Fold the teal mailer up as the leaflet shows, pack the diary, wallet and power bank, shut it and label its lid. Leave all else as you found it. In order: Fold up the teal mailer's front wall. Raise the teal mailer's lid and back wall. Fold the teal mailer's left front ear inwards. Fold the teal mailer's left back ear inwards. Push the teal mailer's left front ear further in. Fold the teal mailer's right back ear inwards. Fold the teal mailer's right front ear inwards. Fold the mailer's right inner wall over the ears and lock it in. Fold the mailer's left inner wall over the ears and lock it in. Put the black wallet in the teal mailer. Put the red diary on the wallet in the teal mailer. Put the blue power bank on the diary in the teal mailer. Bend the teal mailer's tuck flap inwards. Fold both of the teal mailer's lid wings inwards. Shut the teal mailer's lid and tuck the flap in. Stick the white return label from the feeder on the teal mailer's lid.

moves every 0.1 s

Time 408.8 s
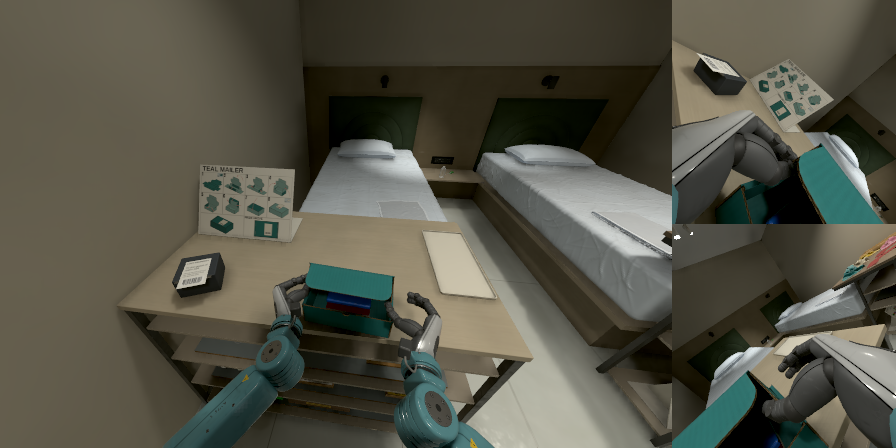C534 R539609333463521590593503537047t515516624i521578626m504578625e585614233 L480614355556513582583487445000t516464625i522452625m505449625e426615251 E504534

R537484489498501502500e533487488
R529488492e527488493 Li496510496m500509496
R516493496e515493496 Li494508497m501507497
R506498499
Lt504471487i497512495m501509496
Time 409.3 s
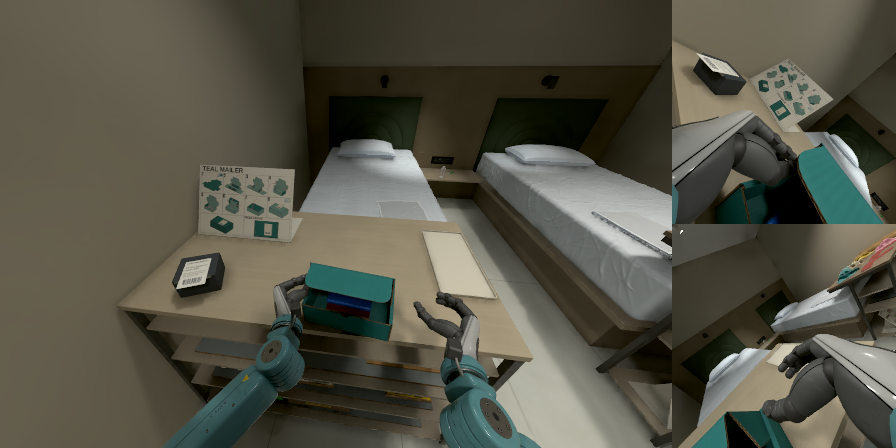C534 R551604329463522590593505536047t515516624i521578626m504578625e596609229 L480614355556513582583487445000t516464625i522452625m503449626e425615251 E504534

hold
hold
Li494509496
hold
R499501500
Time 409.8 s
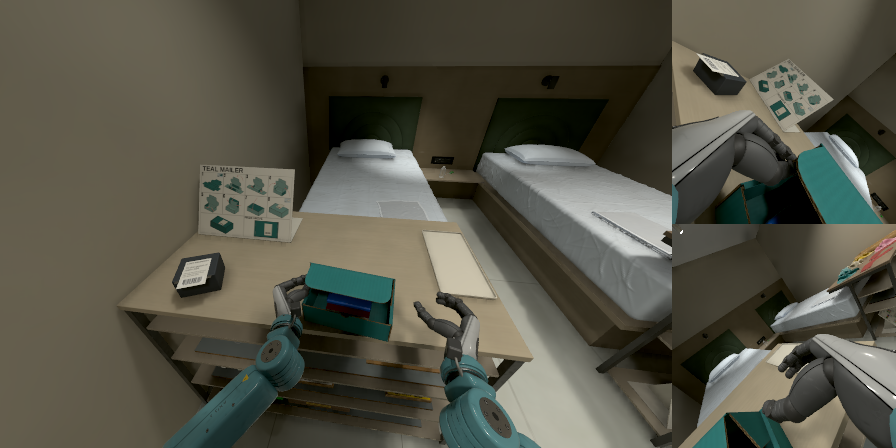C534 R552604329463522590593505536047t515516624i521578626m504578625e595609229 L480614355556513582583487445000t516464625i521452625m503449626e425615251 E504534

Li499512495m502509495
hold
hold
hold
R501498501497497497500t500497500i500503500m500503500
